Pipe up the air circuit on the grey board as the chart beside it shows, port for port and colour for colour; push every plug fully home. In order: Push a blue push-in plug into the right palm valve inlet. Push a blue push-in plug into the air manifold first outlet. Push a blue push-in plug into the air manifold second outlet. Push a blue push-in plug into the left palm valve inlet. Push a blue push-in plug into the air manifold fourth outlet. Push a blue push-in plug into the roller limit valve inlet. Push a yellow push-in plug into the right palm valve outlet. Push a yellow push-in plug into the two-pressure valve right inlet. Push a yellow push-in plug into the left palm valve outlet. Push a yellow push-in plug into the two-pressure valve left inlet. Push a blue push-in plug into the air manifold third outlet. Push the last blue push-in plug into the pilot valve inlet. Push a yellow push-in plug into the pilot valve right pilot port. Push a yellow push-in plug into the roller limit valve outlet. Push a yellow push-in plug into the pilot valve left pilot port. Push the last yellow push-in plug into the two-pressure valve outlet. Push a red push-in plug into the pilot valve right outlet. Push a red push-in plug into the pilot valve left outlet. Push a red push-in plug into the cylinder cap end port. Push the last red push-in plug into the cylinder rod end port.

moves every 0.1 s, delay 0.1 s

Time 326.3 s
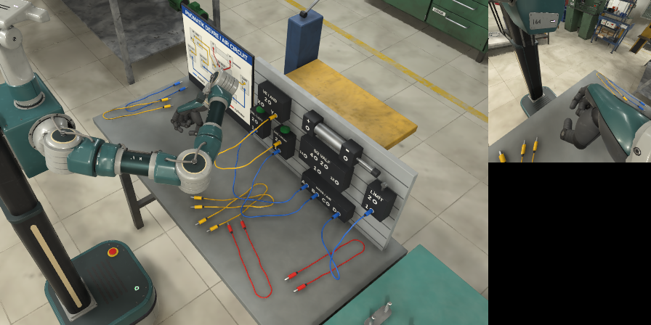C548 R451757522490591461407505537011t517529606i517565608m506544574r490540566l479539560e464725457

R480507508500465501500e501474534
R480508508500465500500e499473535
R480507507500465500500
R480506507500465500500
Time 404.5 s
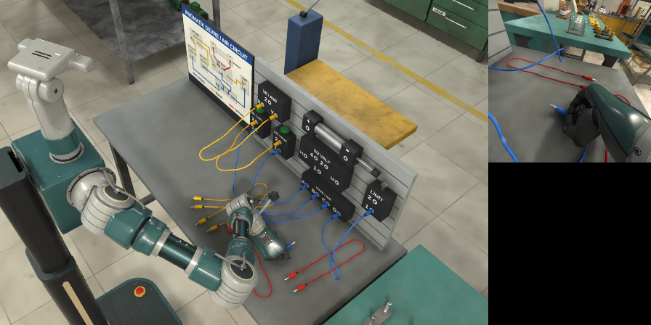C548 R531814448538590521548500413000t517537606i519553608m506545563r490543556l478542551e492744384

hold
hold
Rt501504498i501497498m500500502r500499502l500499501
Rt500497500i499505499m500499505r500498506l501498505
Rt500492502i498511500m500500507r500498505
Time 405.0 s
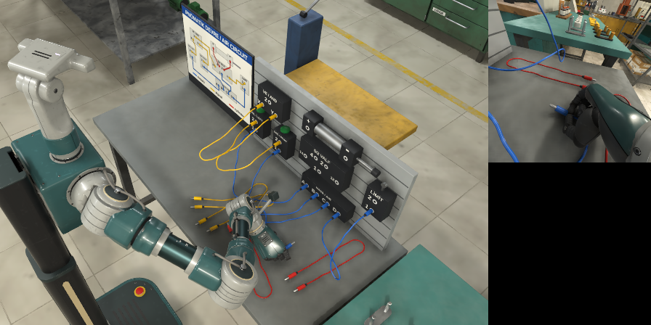C548 R531814448538590521548500413000t517537606i519553608m506545564r490542557l478541551e492744384

Rt500491502i498511500m500499504r500498507l501498506
Rt500492502i499508500m500500502r500499505
Rt500494500i500503500m500500502r500500504l500500503
Rm500500505
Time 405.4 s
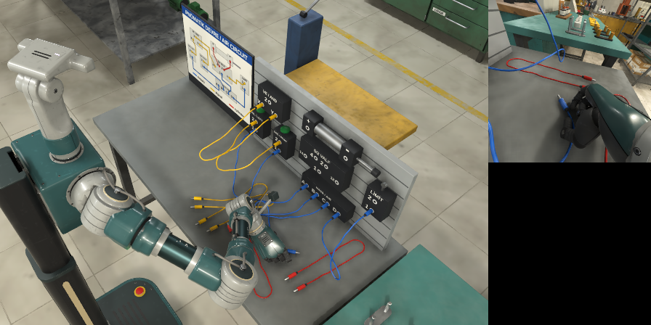C548 R531814448538590521548500412011t518529607i517565608m506544570r490540565l479539559e492744384

Rl500500501
hold
R498499500i500499500
R498498500
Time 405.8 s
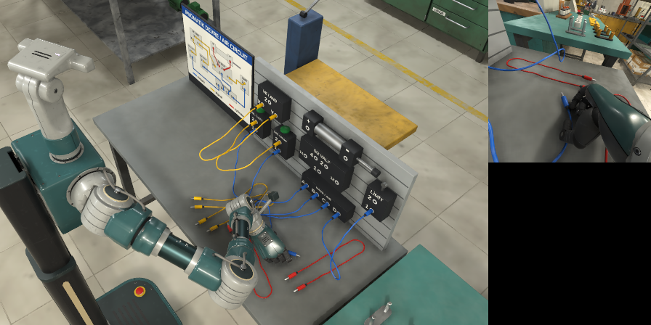C548 R531814448538590521548500413013t518527606i518566608m506544574r490541566l479539559e492744384

R497496500t499500500
R494491500t500502500
R492487499t500502500
R493487499
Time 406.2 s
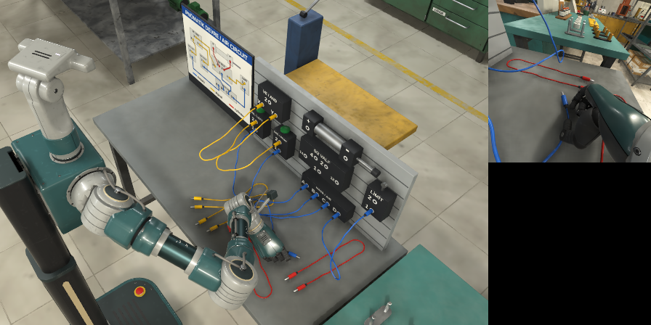C548 R529812448538590521549500413012t517528606i518565608m506544574r490541566l479539560e492744384

R495491499t500501500
R496495500
hold
hold
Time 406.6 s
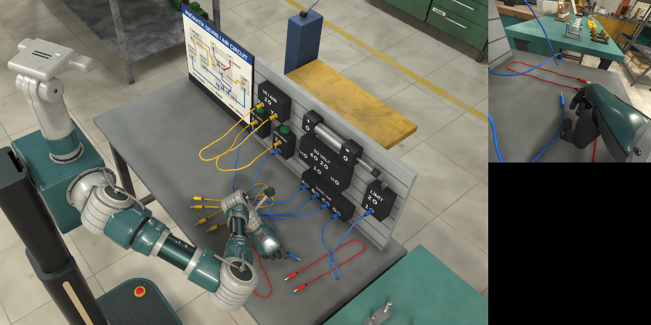C548 R528808448538590521549500413010t517529607i518565608m506544574r490541566l479539560e491742382

hold
hold
hold
R499500500
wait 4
Re494511497
R498500500e489520494
Re487522494
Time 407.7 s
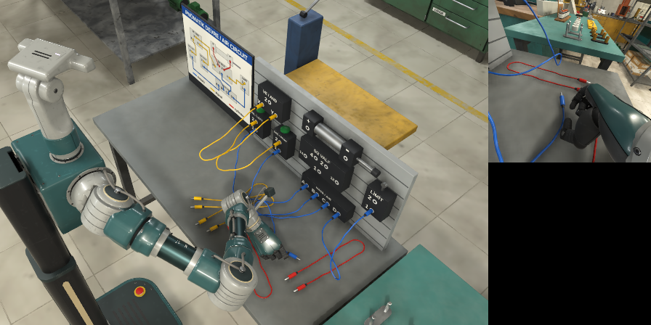C548 R528809448538590521549500413010t517529607i518565608m506544574r490541566l479539560e491744382

Re486522495
Re485523496
Re484524497
Re484524499
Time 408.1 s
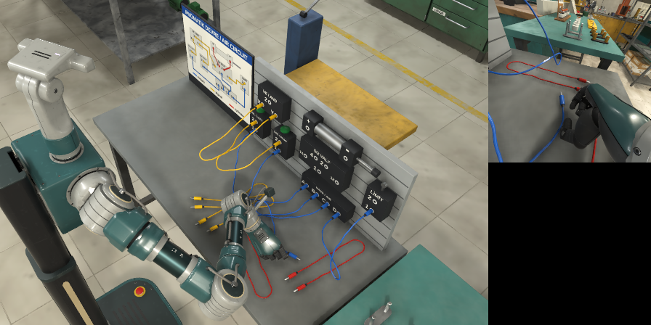C548 R528809448538590521549500413010t517529607i518565608m506544574r490541566l479539560e485754380

R498500501e483524500
Re481525501
Re480525502
Re478526504
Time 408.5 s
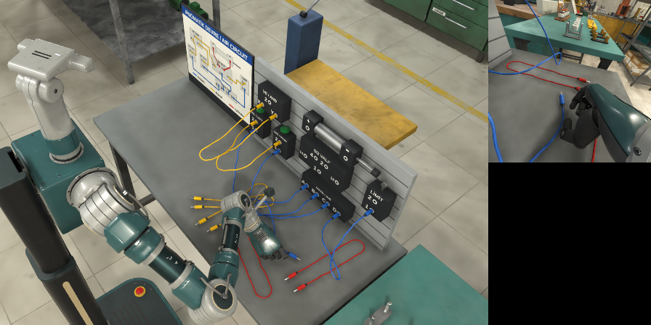C548 R528809448538590522549500413010t517529607i518565608m506544574r490541566l479539560e478764380

Re477526506
R498500500e476526508
R498500500500500500500e475525510
R498498500e477522511
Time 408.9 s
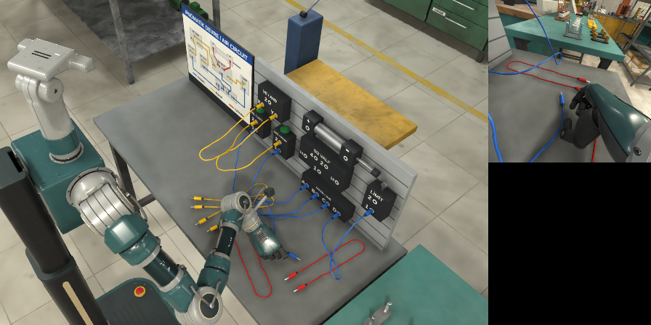C548 R528809448538590522549500413010t517529607i518565608m506544574r490541566l479539560e468775383

R499494500e486514509
R499489500e495505504
R499483500499498498500
R499478500499493497500
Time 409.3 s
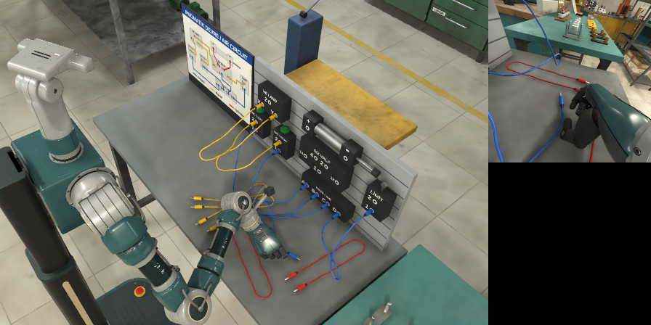C548 R528806447538590522549500413010t517529607i518565608m506544574r490541566l479539560e462781386

R498478499498487495500
R498481497498481494500
R498486495498474492500
R498491494499469490500e496461443
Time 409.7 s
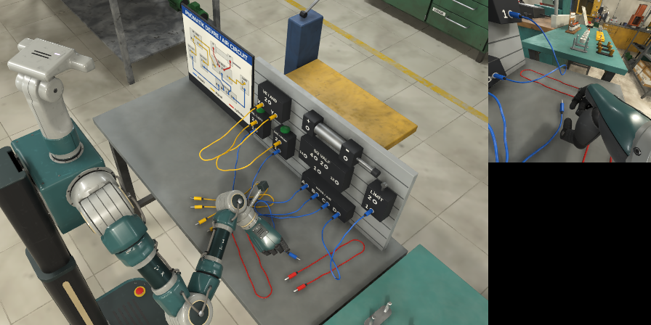C548 R527798447540588526563494423010t517529607i518565608m506544574r490541566l479539560e463776379

R498494494500466489500e496448439
R498496495501464489500e497437442
R498496495503464490500
R498495495504465491500
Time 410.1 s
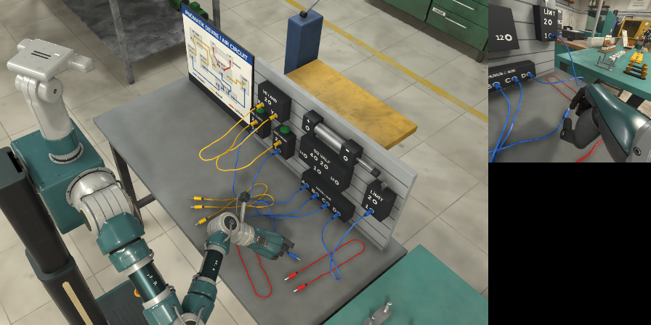C548 R527795445535582546592480466010t517529607i518565608m506544574r490541566l479539560e461750351

R499495496504467493500e507432477
R499497498503469495500e503452486
R499497499503468497500
R500497497502467498500
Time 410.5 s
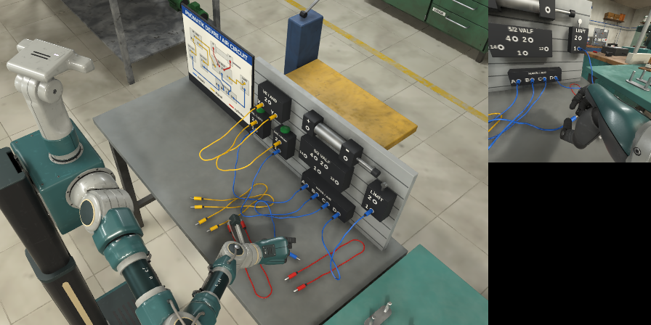C548 R526793444520577561596472504010t517529607i518565608m506544574r490541566l479539560e463731344

R501496496501466500500
R501496497499466501500
R501495498498471501500
R500495500498477501500e516495510
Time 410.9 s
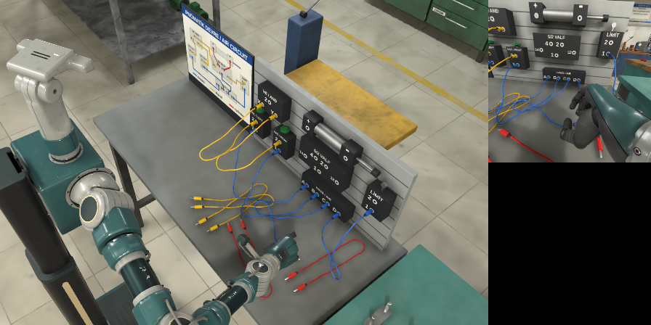C548 R525792443489577563582471549010t517529607i518565608m506544574r490541566l479539560e463728344

R499496500497481502500e513498509
R499496500497482501500e512505510
R498495500496481501500e508518510
R498496501494479500500e507530513
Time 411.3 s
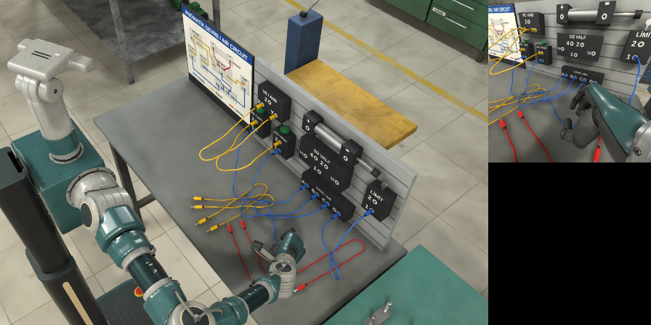C548 R524791442470579554564475572010t517529607i518565608m506544574r490541566l479539560e470727348

R498496502493478500500e508536518
R498495503492474499500e514537527
R497495503490469498500e521532536
R498496503490466497500
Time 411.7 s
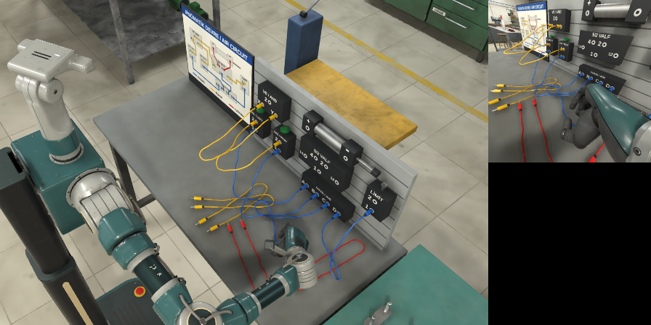C548 R523790442456583533537483591010t517529607i518565608m506544574r490541566l479539560e473740355

R498496503491467496500
R498496502494478497500
R498497500498491498500
R497498499
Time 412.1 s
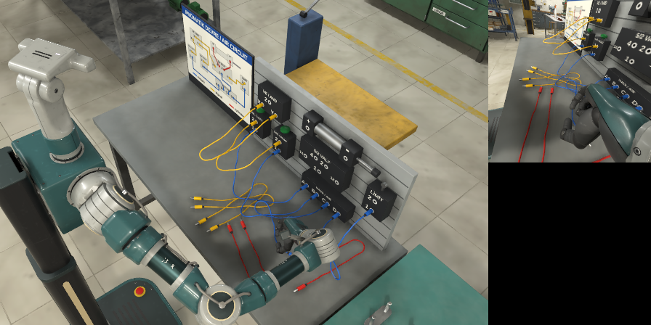C548 R524789442452588503496494600010t517529607i518565608m506544574r490541566l479539560e483747370

hold
R499499501500498500500
R499500502498487498500
R498499503496474497500
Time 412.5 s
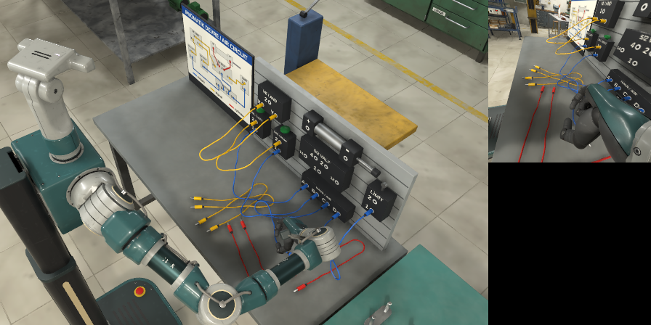C548 R523789441453588502493494600010t517529607i518565608m506544574r490541566l479539560e483747371

R498498504497466496500
R499498504498465497500
R499499502499465498500e519490536
R498499501499465499500e519482532
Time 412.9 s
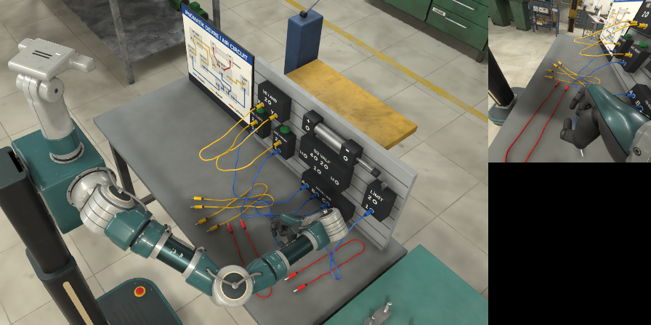C548 R524789441463590477447500585010t517529607i518565608m506544574r490541566l479539560e492746389

R498499501500465500500e517478529
R498499502500466500500e516472526
R499498501500466499500e516467524
R499498500500466499500e513469523
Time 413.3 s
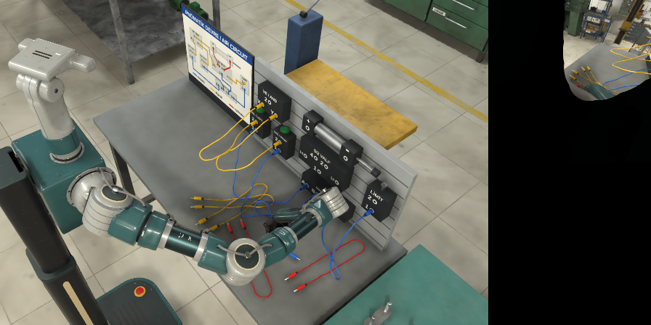C548 R524789441476590463416500554010t517529607i518565608m506544574r490541566l479539560e497739397

R498499500499466500500e509474522
R498500500499465500500e505479518
R498500500500465500500e504482515
R499499500500465500500e503483512
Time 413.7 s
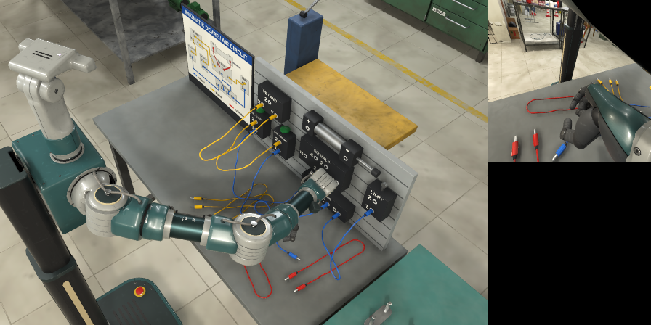C548 R525788441497590456400500507010t517529607i518565608m506544574r490541566l479539560e501727405

R502499502500465500500e503479514
R505499504500466500500e503477516
R509500506500466500500e503478519
R513501508500467500500e501485517
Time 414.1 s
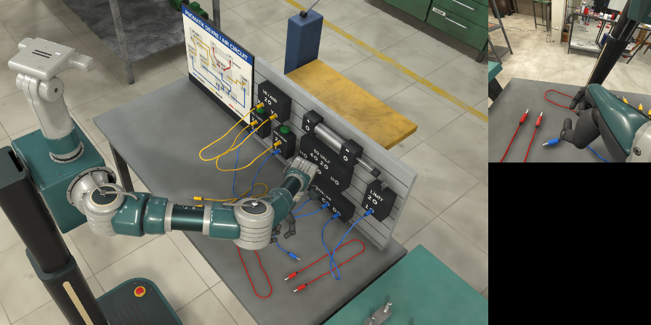C548 R527789442519590461410500457010t517529607i518565608m506544574r490541566l479539560e503718410

R514506509500471500500
R513513507500477500500
R509523505500484500500
R505530503500490499500
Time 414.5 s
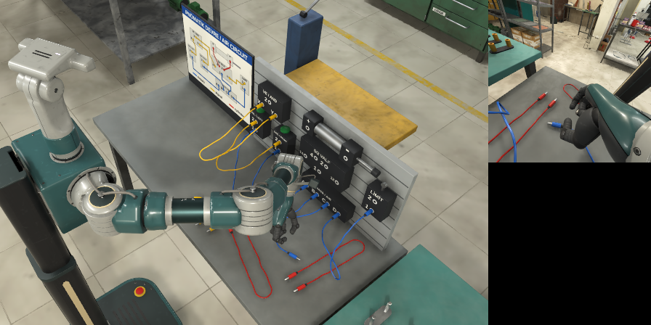C548 R534792445533590472435500424010t517529607i518565608m506544574r490541566l479539560e503714415

R502532501500495499500
R500529500
R499521500
R498514500
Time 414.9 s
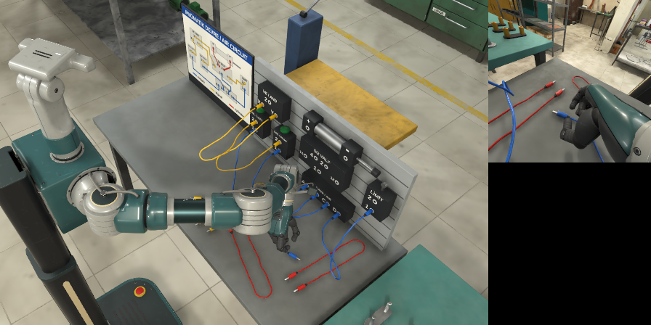C548 R536804446536590475442500418010t517529607i518565608m506544574r490541566l479539560e503721419

R499506500
hold
R499499500
hold
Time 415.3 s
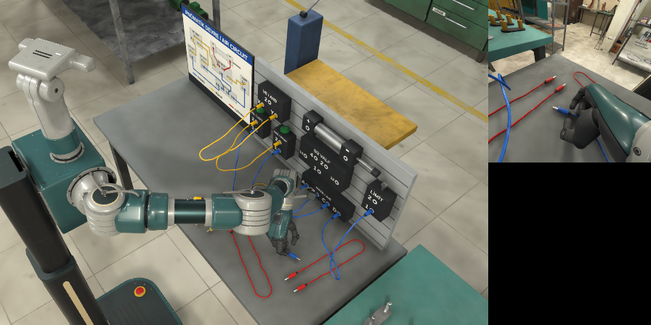C548 R536808446536590475442500419010t517529607i518565608m506544574r490541566l479539560e502723420

hold
R499499499500499500500
R499500498
R499501497
R499502496
R500502495500499500500
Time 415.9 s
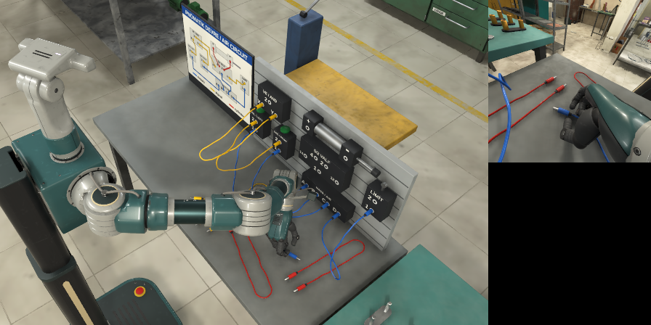C548 R536809446536590475443500418010t517529607i518565608m506544574r490541566l479539560e502723420

R500502494
R500502495500499500500
R500502495
R499502496500499499500
